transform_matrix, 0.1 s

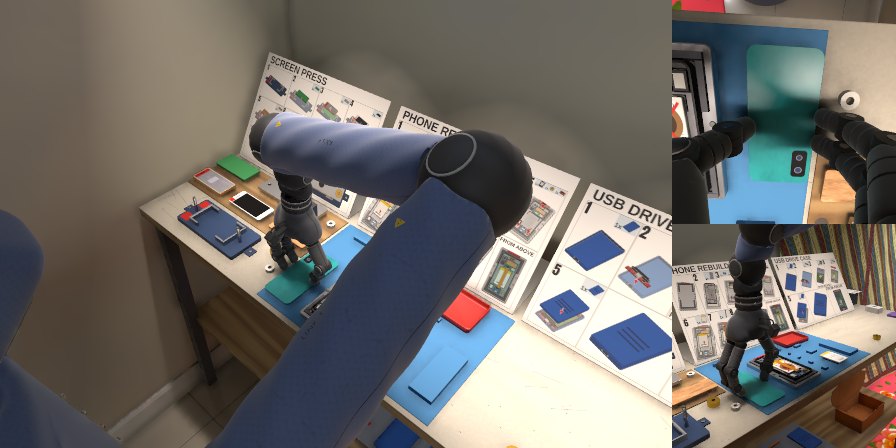R 639 169 29, 0 1 -100, -5 100 1, 59, tips 0 -41 176, 15 40 178, -15 40 178. Camera 146 -472 860, 51 55 -66, 72 -69 -1
matrix: -0.999 -0.052 -0.002 0.639 -0.052 0.999 0.009 0.169 0.002 0.009 -1.000 0.029; gripper: 0.059; thumb: 0.000 -0.041 0.176; index: 0.015 0.040 0.178; middle: -0.015 0.040 0.178

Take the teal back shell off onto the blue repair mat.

gripper: 0.070; thumb: 0.000 -0.048 0.177; index: 0.015 0.045 0.178; middle: -0.015 0.045 0.178
